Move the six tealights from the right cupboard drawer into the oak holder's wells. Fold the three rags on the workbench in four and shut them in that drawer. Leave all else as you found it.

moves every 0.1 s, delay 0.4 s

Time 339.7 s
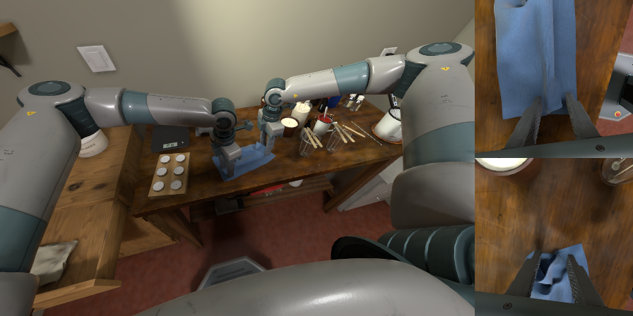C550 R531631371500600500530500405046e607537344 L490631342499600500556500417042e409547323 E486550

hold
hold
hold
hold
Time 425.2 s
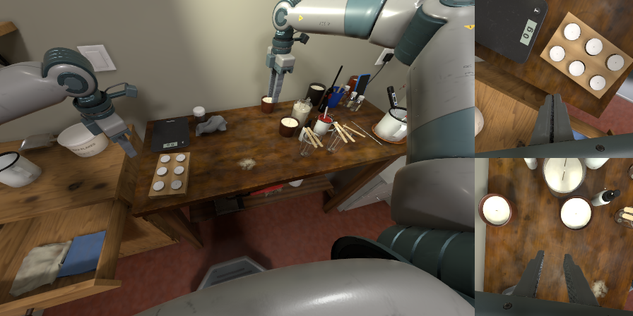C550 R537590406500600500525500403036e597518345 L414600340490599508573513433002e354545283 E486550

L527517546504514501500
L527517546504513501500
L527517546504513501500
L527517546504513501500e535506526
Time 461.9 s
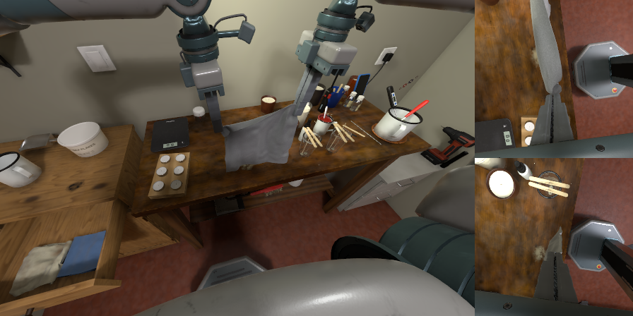C550 R542566348490600498525500403002e627507319 L487569334507600502525500403001e401505309 E486550

R496508498 L496508499
R493517499 L493517499
R491525501 L490525501
R490527505 L489527505
R490528512 L489528512
R490529519e488508515 L490529519
R491529526 L490530525
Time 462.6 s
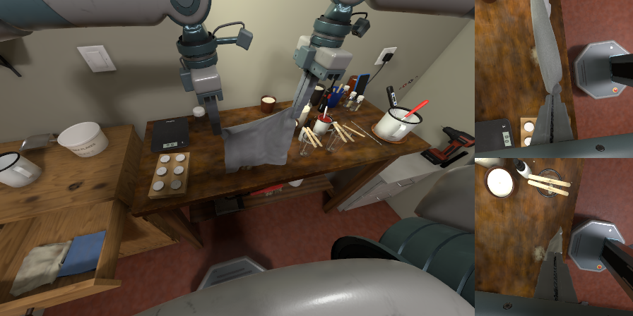C550 R541570348491600498525500403002e627508320 L486573334507600502525500403001e400506310 E486550

R490529530500500500500 L491529529e500521508
R491528531499500499500 L490528530500500501500
R491527530497499497500 L491526530
R491526530496499496500 L491525530500500502500
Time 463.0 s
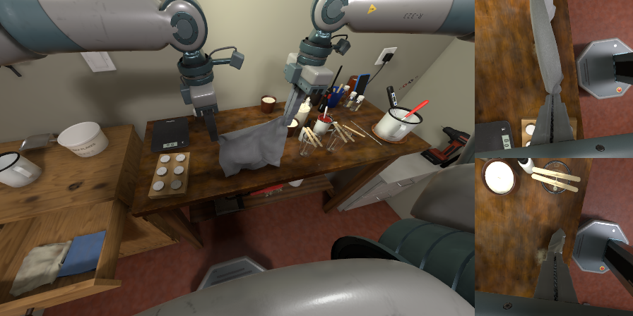C550 R538580353491600497525500403002e624511324 L483583339507600502525500403001e397513311 E486550

R491525530495499495500 L491523530500500502500
R491525529495500495500 L491523530500500503500
R492525528495500495500 L491523529
R492526527494500496500e465512523 L492524527500500502500
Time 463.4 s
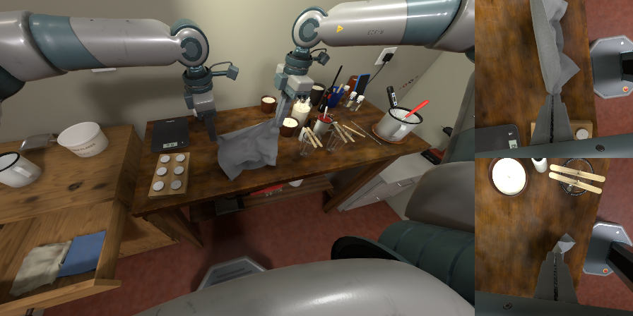C550 R535590363492600494526496403002e618514331 L480592349507600501525499403001e397520314 E486550

R493526526494500496500 L492524526499500502500e513517509
R492527526493500495500 L492525525498500502500e516518510
R492527526493500495500 L492525525497500501500e516520510
R492528525492500495500 L493526525497500501500e517523510
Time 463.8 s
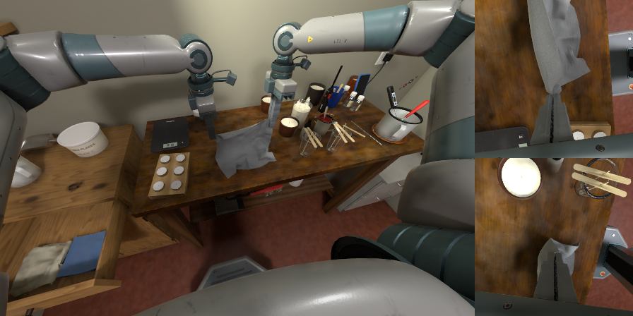C550 R532599374498599487526488404002e608517339 L477601360504600500525499403001e401526317 E486550

R493528524493499495500 L492527525498500501500e518522510
R493529523494499496500 L493528524498500501500
R493530522494500497500 L493528523498500500500
R494529522495500498500 L493529521
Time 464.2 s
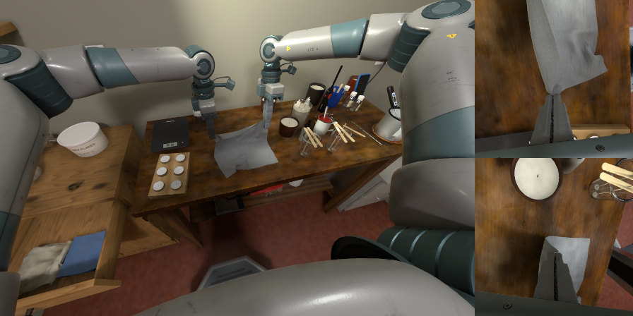C550 R530608383503598478525478406002e596522346 L475609369502600497525496403001e405532320 E486550

R494528521495500498500 L493528521499500500500
R494525520 L493526520
R494522517 L495522517
R496514511 L496515511500500500500
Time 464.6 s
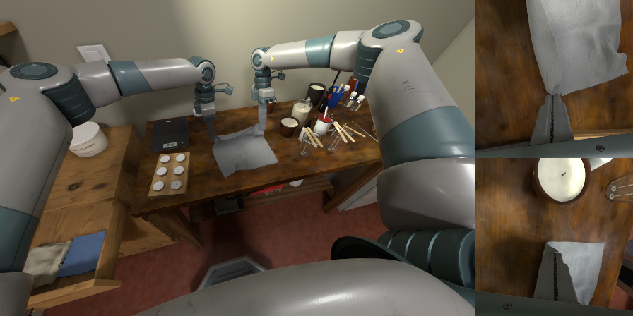C550 R528618391508595470524469408002e583530352 L473619377501600493525493403001e410539322 E486550

hold
hold
hold
hold
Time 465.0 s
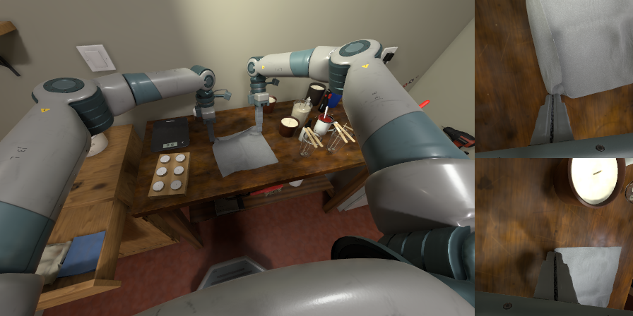C550 R526627398509594466524465409002e572539355 L471628384501600492525492404001e415547324 E486550

hold
hold
hold
hold
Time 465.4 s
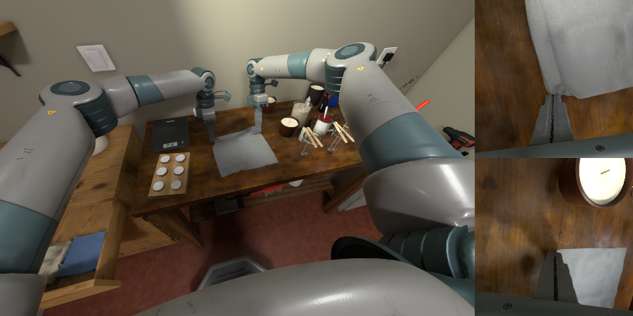C550 R526628399509594467524466409002e571541356 L471629385501600492525492404001e417548324 E486550

R499498498500500500520 L499499498500500500521
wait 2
R500499499
R499500501 L501499501
R497501506 L505501508
R494501511 L507503515
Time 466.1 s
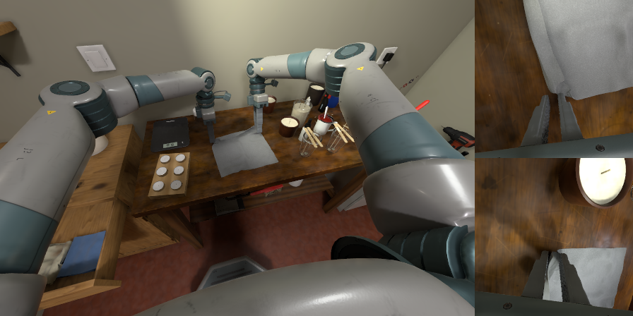C550 R526628399509594467524466409022e570541356 L471629385501600492525492404022e417548324 E486550

R493501515501500500500 L506503519501500500500
R493500517502500500500 L502502520
R493500518503500501500 L499500519
R493498517503500501500 L496499518502500500500
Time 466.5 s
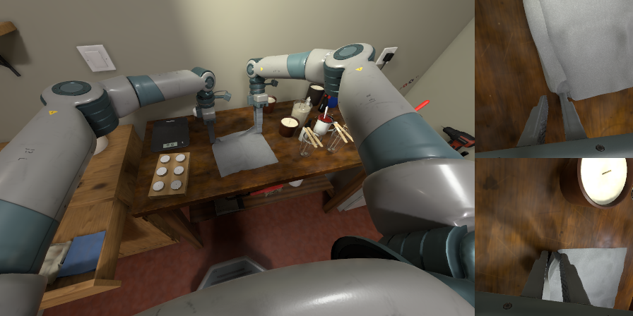C550 R526628400509594467524466409022e569541356 L471629386501600492525492404022e418549325 E486550

R493496516503500501500 L496496517
R495489513504500500500 L496489514
R497479508504500500500 L497478508502500500500
R501469501505500501500 L498467500e501479499
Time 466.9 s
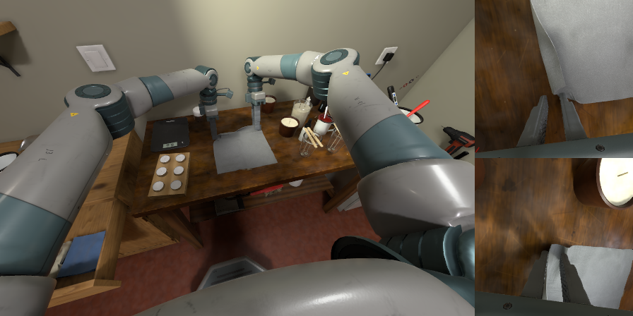C550 R523629406508594468524467409022e563544357 L472630393501600492525492404022e426551326 E486550

R504462493505500501500 L498459492502500501500
R506462484505500501506 L500458483502500501506
R509466475507500502500e544465491 L502464473502500501500
R511472467508500502506e552464486 L504471465502500500506
